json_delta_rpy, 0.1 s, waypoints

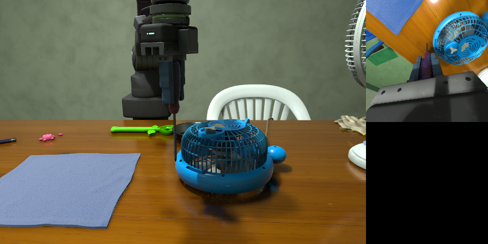R 727 208 214, 0 0 -100, -89 46 0, 23. Camera 1200 269 297, -96 -9 -27, -9 100 -2

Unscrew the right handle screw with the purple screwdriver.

{"arm": {"position": {"x": 18.2, "y": 21.7, "z": 0.0}, "rotation": {"roll": -0.1, "pitch": 0.0, "yaw": -50.1}, "grip": 0.12}}
